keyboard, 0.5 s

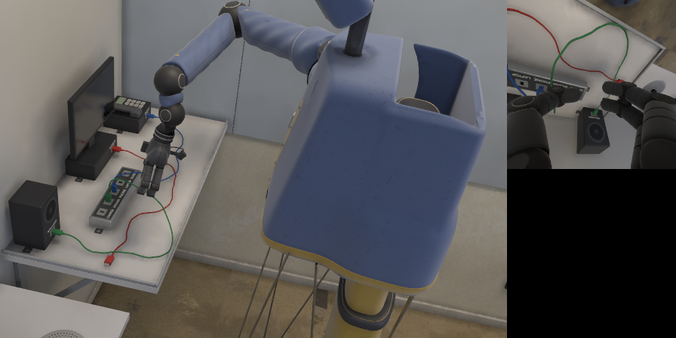R -192 1119 1447, -26 95 -16, 16 -12 -98, 31, tips 0 -28 159, 15 26 160, -15 26 160. Base. Camera 1289, 7 57 82, 99 -13 0

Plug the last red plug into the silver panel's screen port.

> a23 f33 s62 i8 q30
